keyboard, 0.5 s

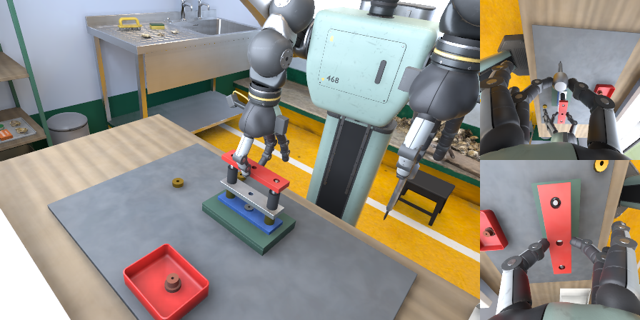R 62 365 550, 0 100 2, 68 -1 73, 32, tips 0 -26 145, 23 85 142, 0 23 146, -23 81 144. L 276 237 392, -1 100 0, -69 -1 -73, 20, tips 0 21 145, 23 -78 145, 0 -17 146, -23 -78 145. Base. Camera 532, 5 54 84, 100 -8 0

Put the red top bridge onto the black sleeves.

R> f18 x14 L> x15
